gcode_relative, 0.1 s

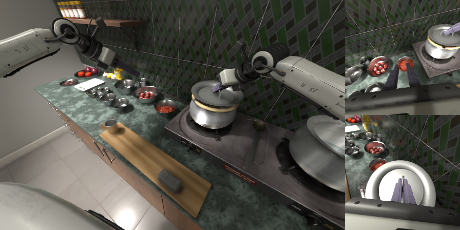R 697 48 271, 56 43 -71, 61 -79 0, 7. L 595 414 329, 69 -28 -67, -37 -93 0, 27. Base. Head 23 40. Camera 148 33 548, 70 30 -64, 39 -92 0

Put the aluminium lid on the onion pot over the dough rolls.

T1 G91 G1 X0.2 Y0.3 Z-4.3 A0.0 B0.0 C0.0 S0.0
